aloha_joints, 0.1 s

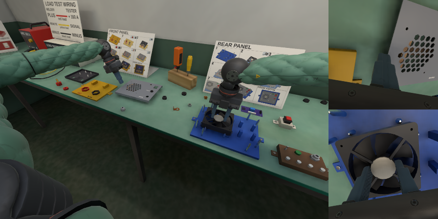R joints 108 27 -108 115 -79 75 -96, 641 23 62, 0 0 -100, 1 -100 0, 41. L joints 98 79 -99 90 113 -83 12, 719 633 48, 2 -37 -93, 4 -93 37, 0. Torso joints 482. Base. Head 26 39. Camera 138 42 471, 69 34 -64, 44 -90 0
[1.705, 1.377, -1.731, 1.572, 1.965, -1.447, 0.204, 0.00, 1.888, 0.478, -1.877, 2.012, -1.383, 1.307, -1.681, 0.37, 0.482, 0.000, 0.000, 0.000, 0.457, 0.686]

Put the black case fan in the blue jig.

[1.704, 1.377, -1.732, 1.572, 1.965, -1.447, 0.204, 0.00, 1.881, 0.477, -1.881, 2.012, -1.391, 1.302, -1.679, 0.32, 0.482, 0.000, 0.000, 0.000, 0.457, 0.686]
